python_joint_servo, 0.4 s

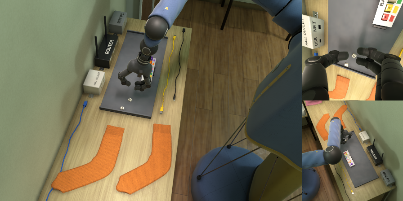R joints 109 9 -113 107 -62 -1 -18, 713 134 76, 22 10 -97, -88 -41 -24, 19, tips 0 -21 159, 15 20 160, -15 20 160. Torso joints 564. Camera 314 925 1098, 22 -58 -79, -89 -44 8
arm.servo_j([1.902, 0.165, -1.968, 1.872, -1.083, -0.019, -0.316])
arm.gripper.move(0.019)
arm.move_thumb(0.000, -0.021, 0.159)
arm.move_index(0.015, 0.020, 0.160)
arm.move_middle(-0.015, 0.020, 0.160)
torso.move(0.564)

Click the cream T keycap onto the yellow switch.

arm.servo_j([1.863, -0.035, -1.968, 1.599, -1.140, 0.223, -0.475])
arm.move_middle(-0.015, 0.019, 0.159)
